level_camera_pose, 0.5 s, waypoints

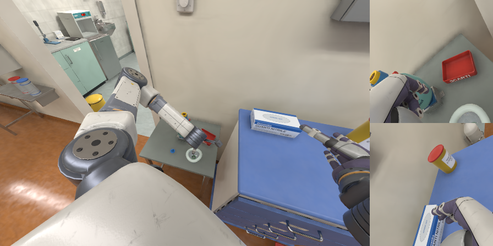R 357 256 196, -5 19 98, 94 33 -1, 96, tips 15 -12 123, 21 106 124, 4 106 125, -13 107 122, -28 104 102. L 60 594 386, -10 99 1, -24 -2 -97, 73, tips 15 13 123, 16 -106 124, 6 -44 76, -10 -41 72, -22 -39 66. Base. Head 46 48. Camera 1531, 0 74 67, 100 0 0
R589564299495519598594533499096t500500500i500500500m500500500r500500500l500500500 L515648346490599501476498403073t500500500i500500500m500500500r500500500l500500500 B500500500 E500500

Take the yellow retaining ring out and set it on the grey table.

L514640349487599503467499406053t500485502i499514502m500500499r500500495l501500494 E499499
